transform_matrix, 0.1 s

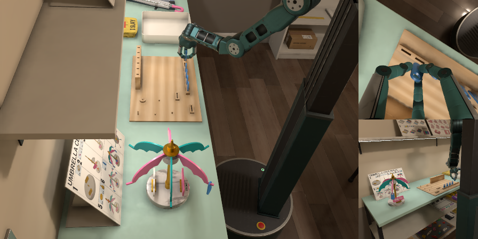R 494 -328 87, 3 -18 -98, -25 95 -18, 12, tips 0 -22 152, 9 5 152, -8 5 152. Base. Camera 316 1183 1183, 8 -69 -72, -98 -19 7
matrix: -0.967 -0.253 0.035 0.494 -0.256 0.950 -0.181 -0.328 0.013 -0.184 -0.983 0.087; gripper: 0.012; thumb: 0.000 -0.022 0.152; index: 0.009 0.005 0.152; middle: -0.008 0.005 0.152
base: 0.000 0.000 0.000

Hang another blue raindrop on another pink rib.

matrix: -0.967 -0.253 0.035 0.493 -0.256 0.950 -0.181 -0.328 0.012 -0.184 -0.983 0.089; gripper: 0.000; thumb: 0.000 -0.018 0.150; index: 0.002 0.002 0.149; middle: -0.001 0.001 0.148
